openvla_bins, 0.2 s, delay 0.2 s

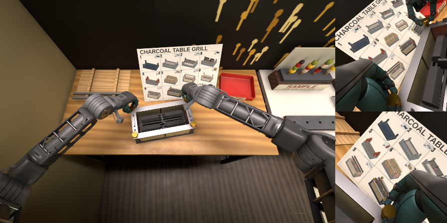R 97 -65 787, -1 39 92, -33 -87 36, 20, tips 14 29 124, 25 63 126, 7 64 125, -10 42 57. L -177 -18 765, 1 39 92, -52 79 -33, 20, tips 16 -29 124, 24 -64 125, 5 -63 125, -10 -40 58. Base. Head 1 66. Camera 824, 0 -40 -91

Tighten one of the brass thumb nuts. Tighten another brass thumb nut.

128 128 128 128 154 188 15 128 128 128 128 128 128 128 128 128 128 128 128 128 128 128 128 154 188 14 127 127 128 128 128 128 128 128 128 128 127 127 128 128 128 128 128
